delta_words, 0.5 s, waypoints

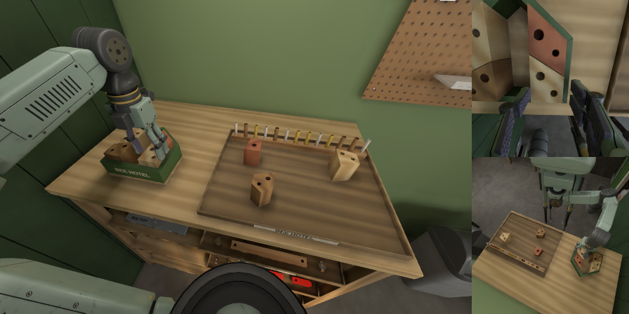R -240 335 368, 1 100 0, 98 -1 -20, 63. Base. Head 2 45. Camera 451, 0 70 71, 100 0 0

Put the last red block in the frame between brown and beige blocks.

R right 115 up 17 away 25 ccw 34 open 13 B500500500
